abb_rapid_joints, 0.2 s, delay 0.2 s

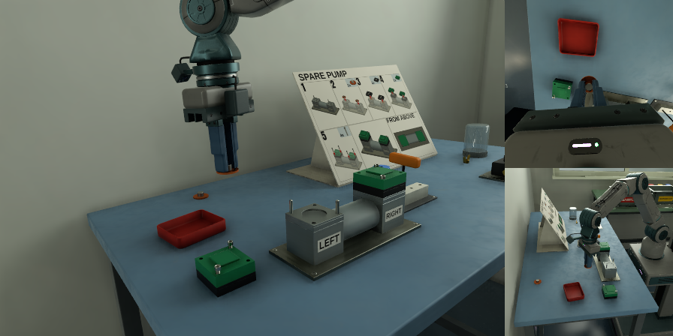R joints -17 32 26 80 -15 73 24, 531 305 137, -1 -2 -100, 34 -94 2, 13. Torso joints 430. Base. Camera 44 563 275, 82 -51 -26, -55 -83 -6
MoveAbsJ [-16.5,31.8,25.6,79.7,-14.6,72.6,23.7], vmax, fine, tool0;
g_MoveTo 13.4;
Set_torso [430.1];
Set_base [0.0,0.0,0.0];

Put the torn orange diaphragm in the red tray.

MoveAbsJ [-20.2,46.4,25.7,59.8,-19.3,78.0,11.9], vmax, fine, tool0;
g_MoveTo 0.0;
